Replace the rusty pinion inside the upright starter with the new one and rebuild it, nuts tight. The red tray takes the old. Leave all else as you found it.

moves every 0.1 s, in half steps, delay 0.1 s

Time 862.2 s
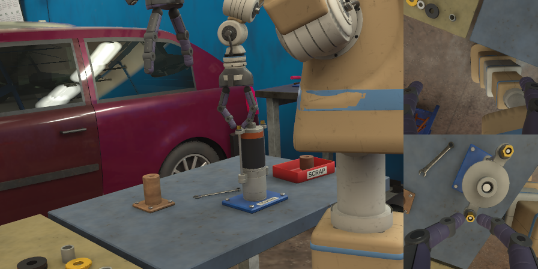C511 R521558577500600500597500477015t500484646i500516647e558459607 L485510481500600500544500590126t500575646i500426647e505437428

R504498499500392500500
R502498501500392500500e501486485
R502498501499392502500e501492492
R503496499499390502500e498502499
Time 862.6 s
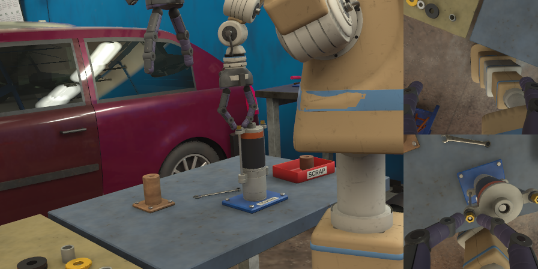C511 R521559577500600500584500555015t500484646i500516647e558457605 L485510481500600500544500590126t500575646i500426647e505437428

R503498499500394500500
R502498501500392500500
R502498501500392500500e499506504
R503498499499390502500
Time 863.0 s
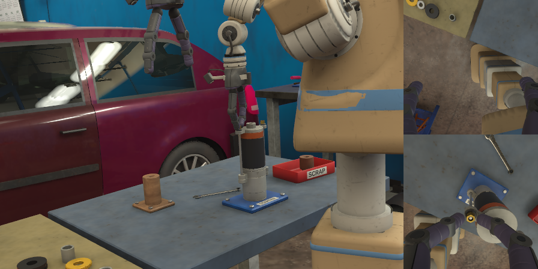C511 R521559577501600500519500598015t500484646i500516647e558457605 L485510481500600500544500590126t500575646i500426647e505437428

R502500501499390502500
R502500501500398500500e495506502
R503498499500432500500
hold
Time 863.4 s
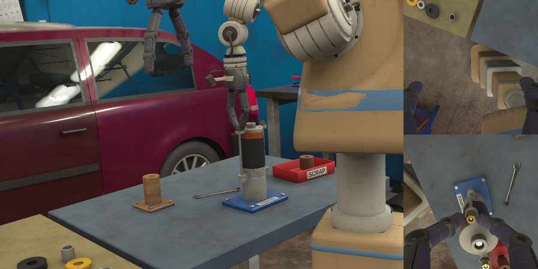C511 R521559577500600500451500587015t500484646i500516647e558457606 L485510481500600500544500590126t500575646i500426647e505437428

R503498499500496500500
hold
Rt500505500i500495500
hold
R504500501t500505500i500495500
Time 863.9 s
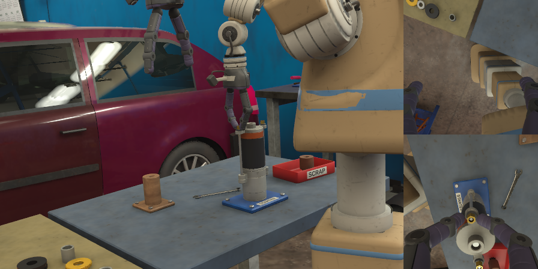C511 R521559577500600500451500587009t500487646i500513647e558457606 L485510481500600500544500590126t500575646i500426647e505437428

Ri500499500
Rt500504498i500494497
Rt500507497i500489495
R502498501500504500500t500510495i500484493
